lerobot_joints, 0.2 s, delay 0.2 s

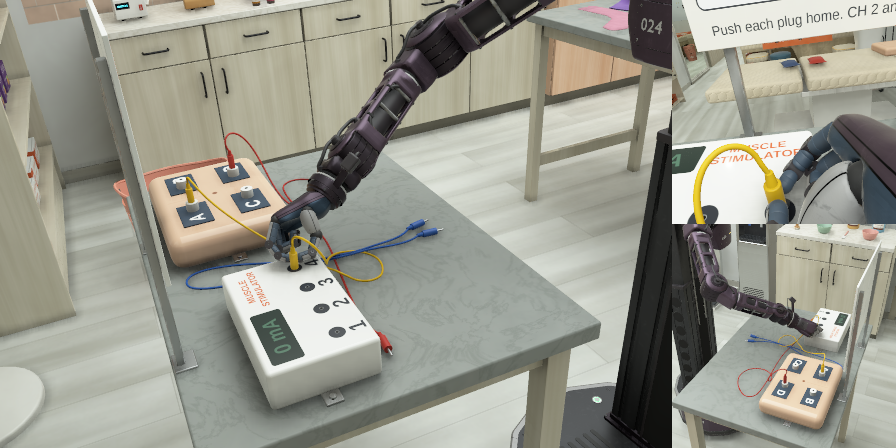R joints 41 46 -68 74 8 -10 118, 607 -203 69, 37 66 -66, 90 -43 7, 2, tips 14 28 91, 16 46 93, 6 38 52, -9 36 47, -18 35 43. Torso joints 745. Base. Camera 879 560 582, -36 -79 -49, -89 46 -9
{"j1.pos": 41.1, "j2.pos": 46.3, "j3.pos": -68.2, "j4.pos": 73.9, "j5.pos": 7.7, "j6.pos": -9.9, "j7.pos": 117.5, "grip.pos": 3, "thumb_x.pos": 14.0, "thumb_y.pos": 27.7, "thumb_z.pos": 91.5, "index_x.pos": 15.7, "index_y.pos": 46.5, "index_z.pos": 92.9, "middle_x.pos": 5.7, "middle_y.pos": 38.1, "middle_z.pos": 52.4, "ring_x.pos": -8.6, "ring_y.pos": 36.0, "ring_z.pos": 46.7, "little_x.pos": -18.3, "little_y.pos": 35.0, "little_z.pos": 42.5, "t1.pos": 745.3, "forward.pos": 0.0, "left.pos": 0.0, "turn_left.pos": 0.0}

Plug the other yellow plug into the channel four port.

{"j1.pos": 40.7, "j2.pos": 45.9, "j3.pos": -67.8, "j4.pos": 73.3, "j5.pos": 7.4, "j6.pos": -9.6, "j7.pos": 117.4, "grip.pos": 7, "thumb_x.pos": 14.1, "thumb_y.pos": 23.6, "thumb_z.pos": 91.4, "index_x.pos": 15.7, "index_y.pos": 49.6, "index_z.pos": 92.9, "middle_x.pos": 5.7, "middle_y.pos": 38.1, "middle_z.pos": 52.4, "ring_x.pos": -8.7, "ring_y.pos": 36.2, "ring_z.pos": 46.4, "little_x.pos": -17.8, "little_y.pos": 34.2, "little_z.pos": 43.3, "t1.pos": 745.4, "forward.pos": -0.1, "left.pos": 0.1, "turn_left.pos": 0.0}
